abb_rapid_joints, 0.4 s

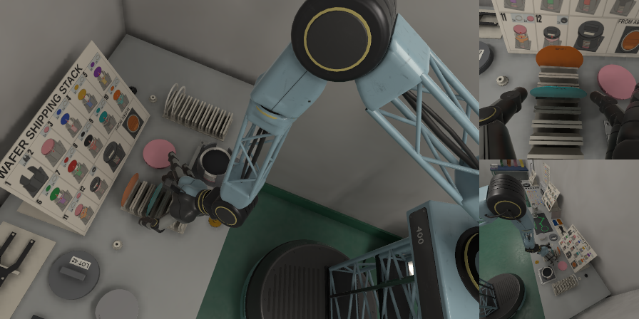R joints 28 65 16 120 7 -49 70, 720 -161 64, 68 -18 -71, -25 -97 1, 112, tips 0 -69 176, 30 125 157, 0 66 178, -30 124 157. Torso joints 746. Camera 640 159 1008, -13 -45 -88, -98 -9 19
MoveAbsJ [28.1,65.0,15.5,119.8,7.3,-48.6,70.0], vmax, fine, tool0;
g_MoveTo 112.3;
Set_thumb [0.0,-69.1,175.6];
Set_index [30.3,124.6,157.1];
Set_middle [0.0,66.5,177.7];
Set_ring [-30.3,124.1,157.4];
Set_torso [746.3];

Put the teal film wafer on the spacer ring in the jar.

MoveAbsJ [28.1,65.3,15.5,119.4,7.2,-48.5,69.9], vmax, fine, tool0;
g_MoveTo 96.8;
Set_thumb [0.0,-59.3,175.5];
Set_index [30.3,124.6,157.2];
Set_middle [0.0,59.3,177.7];
Set_ring [-30.3,124.3,157.1];
